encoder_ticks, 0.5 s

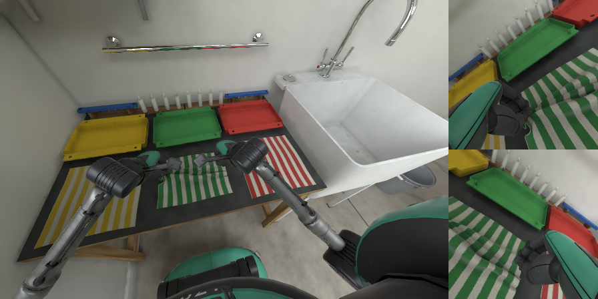R joints 12 23 -28 132 3 -87 39, 432 -96 51, 2 10 -99, 100 -1 2, 0, tips 17 54 119, 24 56 125, 6 44 119, -10 43 56, -22 42 51. L joints 17 30 -32 132 8 -87 45, 433 98 52, 1 -9 -100, -100 1 -1, 0, tips 17 -52 120, 24 -55 125, 6 -50 121, -10 -43 56, -22 -42 51. Torso joints 200. Base. Head -14 42. Camera 156 -20 500, 59 -18 -79, -24 -97 4
2184,2304,1728,3549,2083,1054,2494,0,17,54,119,24,56,125,6,44,119,-10,43,56,-22,42,51,2243,2385,1680,3546,2140,1055,2564,0,17,-52,120,24,-55,125,6,-50,121,-10,-43,56,-22,-42,51,200,0,0,2048,1888,2526

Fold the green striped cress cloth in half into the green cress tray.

2189,2302,1729,3553,2085,1046,2492,0,15,42,122,24,56,126,5,54,126,-10,44,54,-22,43,48,2248,2382,1682,3550,2144,1045,2563,0,19,-69,110,21,-41,118,5,-43,118,-10,-43,56,-22,-42,52,200,0,0,2048,1888,2525
